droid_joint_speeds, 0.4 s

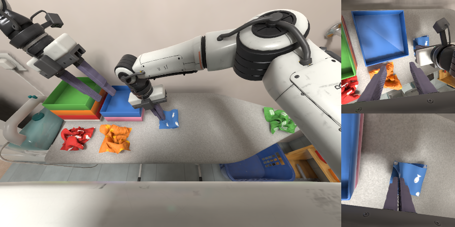R joints 99 -12 -112 71 -78 87 -104, 429 40 908, 2 -29 -96, 4 -96 29, 3. L joints 106 66 -93 107 -62 83 -138, 420 228 1063, -1 -42 -91, 0 -91 42, 59. Torso joints 386. Base. Head 0 55. Camera 142 0 1344, 57 0 -82, 0 -100 0

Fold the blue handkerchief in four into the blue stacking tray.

[-0.01, 0.14, 0.08, 0.15, -0.03, -0.20, 0.03, 0.69, 0.00, 0.00, 0.00, 0.01, 0.00, 0.00, 0.00, 0.54, 0.000, 0.000, 0.000, 0.000, 0.00, 0.00]
